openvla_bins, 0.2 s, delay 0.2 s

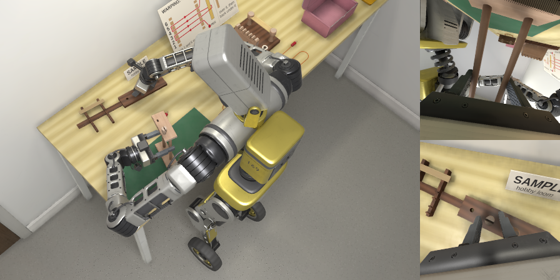R -307 -212 1799, -46 29 84, 30 -84 45, 37. L -162 -1 1603, 88 -39 27, -47 -80 38, 72. Base. Camera 1557, 6 -46 -89

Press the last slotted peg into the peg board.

128 128 128 128 128 128 18 128 128 128 128 128 128 149 128 128 128
